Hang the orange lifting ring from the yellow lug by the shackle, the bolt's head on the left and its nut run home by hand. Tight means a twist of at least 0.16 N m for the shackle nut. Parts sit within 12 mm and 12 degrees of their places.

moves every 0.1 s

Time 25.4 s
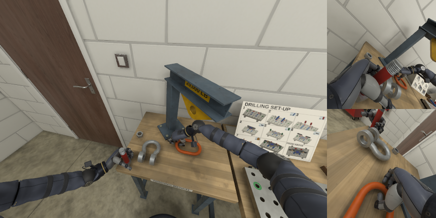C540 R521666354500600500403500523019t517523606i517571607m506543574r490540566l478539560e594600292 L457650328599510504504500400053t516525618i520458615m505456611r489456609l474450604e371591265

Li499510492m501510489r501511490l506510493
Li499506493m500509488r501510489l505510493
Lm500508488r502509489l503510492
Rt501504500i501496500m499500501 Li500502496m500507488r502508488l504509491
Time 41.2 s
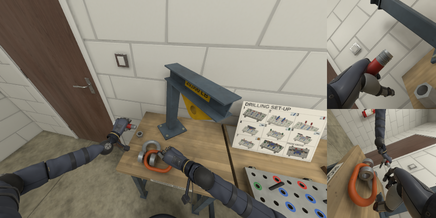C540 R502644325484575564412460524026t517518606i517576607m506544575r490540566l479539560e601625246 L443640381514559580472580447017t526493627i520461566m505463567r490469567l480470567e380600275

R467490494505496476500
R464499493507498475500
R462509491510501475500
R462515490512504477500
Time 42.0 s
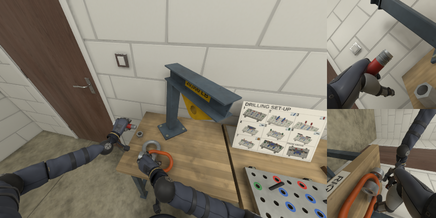C540 R483647321518563576403500524027t517518606i517576607m506544575r490540566l479539560e572635258 L443640381514559580472580447017t526493627i520461566m505463567r490469567l480470567e380600275

hold
hold
R499499499
R500498499
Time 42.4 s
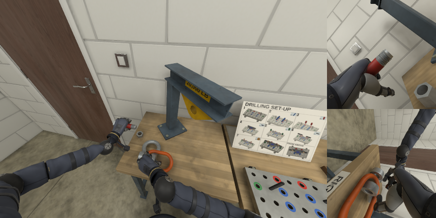C540 R483647321518563576403500523027t517518606i517576607m506544575r490540566l479539560e572635258 L443640381514559580472580447017t526493627i520461566m505463567r490469567l480470567e380600275

hold
hold
hold
R501506502t500504500i500495500 L500498499
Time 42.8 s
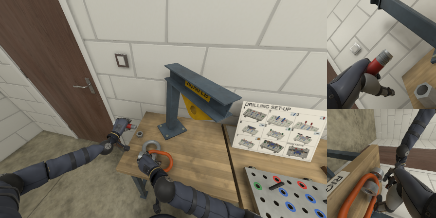C540 R483647321518563576403500523026t517518606i517576607m506544575r490540566l479539560e572635258 L443640381514559580472580447017t526493627i520461566m505463567r490469567l480470567e380600275

R502512506 L501498499
R503514507i500495500 L502498499
R502512506t500502500i500495500 L502498499
R502509504t500502500i500495500 L502498498
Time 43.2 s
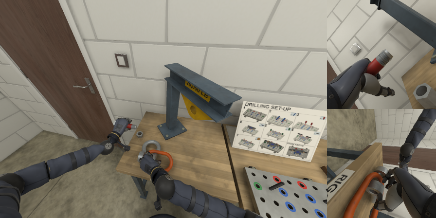C540 R484653324518563576403500523019t517522606i517569608m506544575r490540566l479539560e573635257 L444640381514559580472580447017t526493627i520461566m505463567r490469567l480470567e380600275

R501506502i500495500 L502498498
Rt500496500i501495500 L502498498
Ri501495500 L502498499
Ri501495500 L502498499
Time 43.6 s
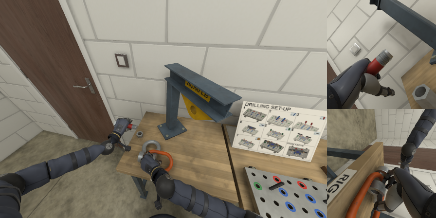C540 R484654325518563576403500523019t517520606i518563608m506544574r490540566l479539560e573635257 L444640381514559580472580447017t526493627i520461566m505463567r490469567l480470567e380600275

Ri500498500 L502498499499501500500
Rt500505499i501496497m500500499r500500499l500500499 L502498498
Rt501513497i502489494m500500497r500500497l500500497 L502498498
Rt501520494i503483489l501500497 L503498498
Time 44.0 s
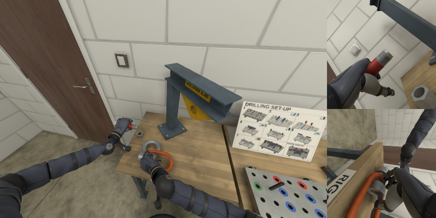C540 R484654325518563576403500523013t517525605i519562607m506544573r490540564l479539558e573635257 L445640381515558580471580447017t526493627i520461566m505463567r490469567l480470567e381600275

R502499499t502518494i504482489m500500497r500500497
R502497500t502520492i504479487m500500497r500500497l501501497 L503498498
R502494502499499500500t502520492i503478487m500500497
R503488506498500500500i505477485m500500497r500500497 L502498499
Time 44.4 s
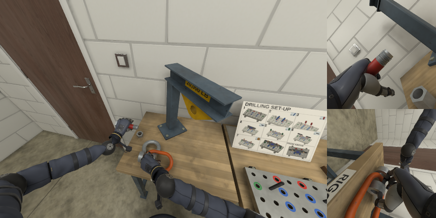C540 R484653325518564575403501523011t519527607i518562609m506544569r491540561l479540555e573634258 L446640381515558580472580447017t526493627i520461566m505463567r490469567l480470567e381601276

R503482510498500501500t501519490m500500497r499500497l500500498 L502498500
R502477513498500502500 L503498499
R502474514497500502500t499520488m500500497r500501497l500500498 L502498498
R503474514497501502500 L502498498499501501500
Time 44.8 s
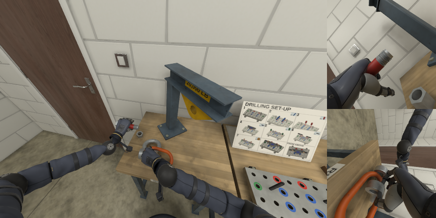C540 R485647329517568571403501522011t519527608i519562609m506544566r490541558l479540553e573632264 L447640380515558580471580447017t526493627i520461566m505463567r490469567l480470567e381601276

R503474515497501502500m500500497l500501498 L502498498
R504476517497501502500 L502498498
R504476518497501502500m500501498r499501499 L503498499498500500500
R504478519497501502500
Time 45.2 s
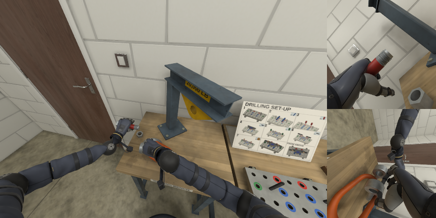C540 R487639335517573566403501523011t518527608i519563609m506544563r490542556l478541551e572629271 L448641380516558580471580447017t526493627i520461566m505463567r490469567l480470567e382601276

R504479520497500502500 L502498498
R505481521497501502500 L502498498
R505484521497501502500
R506486521497501502500 L502498499
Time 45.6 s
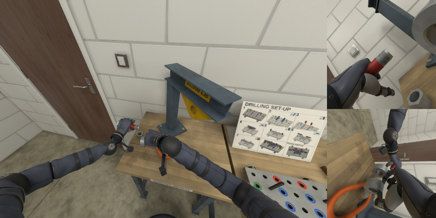C540 R488634343515577562403500523011t518528608i519563610m506545563r490542556l478541551e572625278 L449641380516558580471580447017t526493627i520461566m505463567r490469567l480470567e382602276

R506487522497501501500 L502498499
R506489523497501501500 L503498499499501501500
R506491524497501502500
R506493524497501502500 L502499499
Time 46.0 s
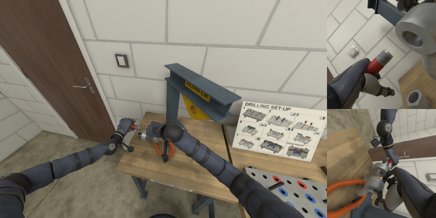C540 R490630352514581557403500524011t518528608i519563609m506545563r490542556l478541551e571620284 L450640380516558580470580448017t526493627i520461566m505463567r490469567l480470567e382602277

R507495525497501501500 L502499499
R507497524496501501500 L502499499498500500500
R507498523497501501500
R504499515498501501500 L501498500
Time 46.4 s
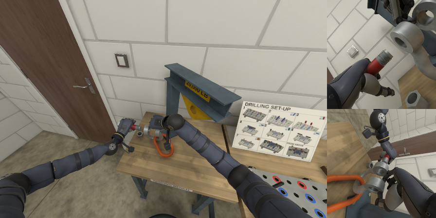C540 R493629361513584553403500524011t517528608i519563609m506545563r490542556l478541551e570616289 L450641380516558580471580447017t526493627i520461566m505463567r490469567l480470567e382602277

hold
hold
L500498499
L501499499
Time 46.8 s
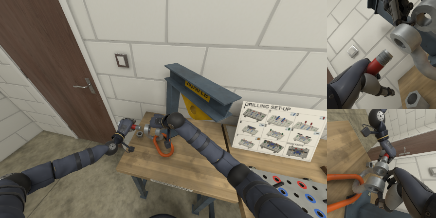C540 R493629361513584552403500525011t517528608i518563609m506545563r490542556l478541551e570615289 L451640380516558580471580447017t526493627i520461566m505463567r490469567l480470567e382602277

L506500497499498500500
L512500495499496500500
L515499495499496500500
L513499496498496500500
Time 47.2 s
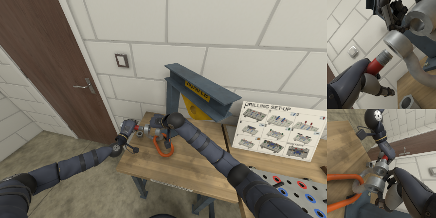C540 R493629361513584552403500525011t517528608i518563609m506545563r490542556l478541551e570615289 L455641379513558580474580446017t526493627i520461566m505463567r490469567l480470567e385605277

L512499496
L512498496499499500500
L512498497
L512498497
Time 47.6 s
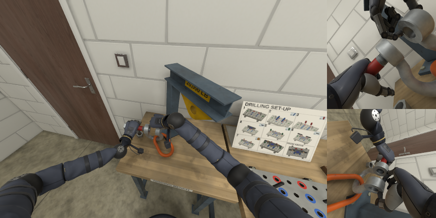C540 R493629361513584552403500525011t517528608i518563610m506545563r490542556l478541551e570615289 L460641378512558581475581446017t526493627i520461566m505463567r490469567l480470567e388608278

L512498497
L512498497
L511498497
L511498497
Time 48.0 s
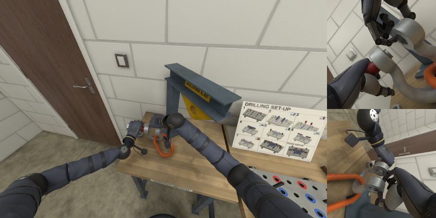C540 R493629361513584552403500525011t517528608i518563610m506545563r490542556l478541551e570615289 L465641377512558581475581446017t526493627i520461566m505463567r490469567l480470567e390610279

L507498498
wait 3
Rt500515493i503481488r500501500l500501500
Rt500505498i501493497l500501500
Rt500499500i500501500r500499500l500499500
Rt500497500i500502500r500499500l500499500
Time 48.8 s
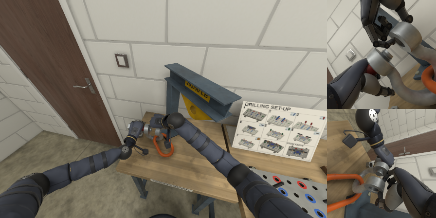C540 R493629361513584553403500525011t517528608i519563610m506545563r490542556l478542551e570615289 L466641376512558581475581446017t526493627i520461566m505463567r490469567l480470567e391610280

Rt500496501i500503500
Rt500495501i500504500
Rt498490500i498511498m500499505r500498502l500500503
Rt499495499i498509498m500498507r500499506l501499503
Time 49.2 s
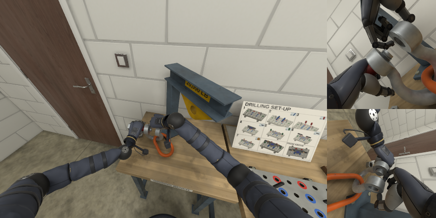C540 R493629361513584553403500525021t517521609i518569609m506544563r490541557l478541552e570615289 L466641376512558581475581446017t526493627i520461566m505463567r490469567l480470567e391610279

Rt500498498m500498508l501499506
Rm500500506r500500504
R500498499m500501505r500500502l501499504
R500492496i500499500r500500502
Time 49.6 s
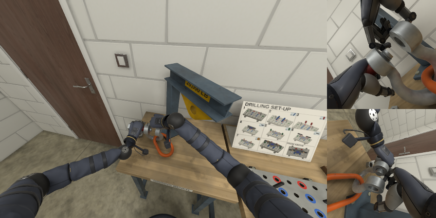C540 R493629361513584553403500525025t517519607i517575608m506543572r490540563l479540558e570615289 L466641376512557581475581446017t526493627i520461566m505463567r490469567l480470567e391610279

R499485493r500500502l500500502
R498482491r500500502l500500501
R498482491r500500502l500500501
R498482491
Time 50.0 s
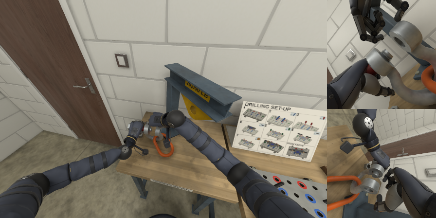C540 R492622358513584553403500525025t517519607i517574608m506544574r490540565l479539559e570614291 L466641376512557581475581446017t526493627i520461566m505463567r490469567l480470567e391610279

R498483492
R499489495
hold
hold
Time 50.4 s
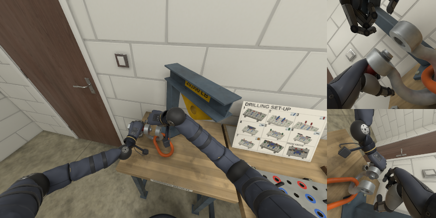C540 R491618356513584553403500525025t516519607i517574608m506544574r490540566l479539560e569612292 L466641376512557581475581446017t526493627i520461566m505463567r490469567l480470567e391610279

R501500499
hold
Rt500499504i499504506m500500505r500500501
Rt502491512i500513514m499503521r500499514l501499504
Rt501480516i502524516m498525542r498511539l501500525
Rt498473512i503526509m498548544r495544554l497523546
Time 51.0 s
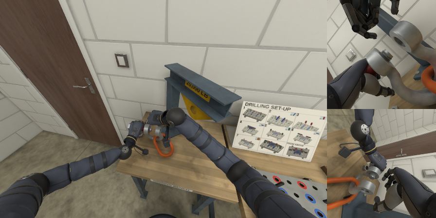C540 R491618356513584553403500525042t518510618i516588622m505547597r490538582l480537567e569613292 L466641376512557581475581446017t526493627i520461566m505463567r490469567l480470567e391610279

Rt498478505i505517503m499558529r496567540l492558540
Rm500535511r499551517l492560519
Rt499495499m500519500r502526501l495541498
Rm500507499r502510498l500518494
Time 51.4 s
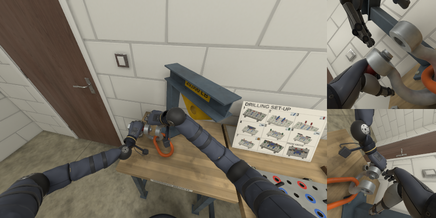C540 R491618356513584553403500525096t516489623i521606624m504601626r487600623l472596606e569613292 L466641376512557581475581446017t526493627i520461566m505463567r490469567l480470567e391610279

Rm500506499
Rr500504499l501504498
hold
hold
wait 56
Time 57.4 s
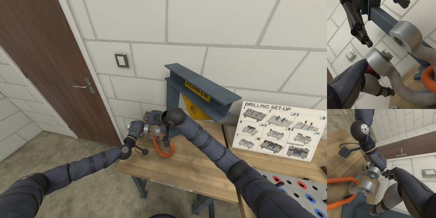C540 R491618356513584553403500525096t515488623i521605624m504606625r488607621l472604602e569613292 L466641376512557581475581446017t526493627i520461566m505463567r490469567l480470567e391610279

R505498498499508509500t500510502i500493501m500496500r500496500l500498501e510503495
R511497496497516519500t500518502i500485501m500488500r500488500l500492504e518509487
R514497494496520523500i500486501m500488500r500488500l500492504e515518478 L501498499
R514497494496520524500t500512500i500489500m500488500r500488500
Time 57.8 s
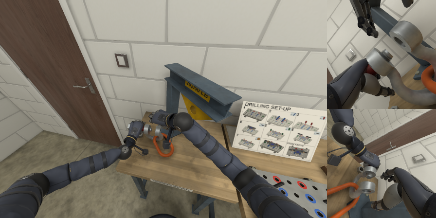C540 R495617354502588547415477546074t515504625i521591626m504595625r488595621l472597606e574616287 L466641376513557581475581446017t526493627i520461566m505463567r490469567l480470567e390610279

R513497494496519524500t500510500i500489500m500488500r500488500l500494503
R513497495496519523500t500511500i500489500m500488500r500488500l500487503
R513497495497520523500t500506500i500491500m500488500r500488500e503518473
R512498495496519523500t500503500m500495500r500495500l500493501e502517472
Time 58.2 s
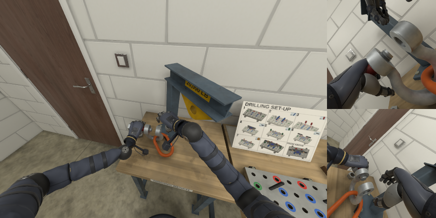C540 R500616352484588544444455569050t515514625i521579626m504581625r488581622l472584609e575626274 L466641376513557581475581446017t526493627i520461566m505463567r490469567l480470567e391610279

R512501495495517524500t500502500m500495500r500495500l500496500e496518470
R509505496494515524500t500501500i500498500m500499500l500496500e499514472
R506510499492512525500t501511498i500493499m500496499e501511475
R504514502491508527500t500503500i500498500m500499500
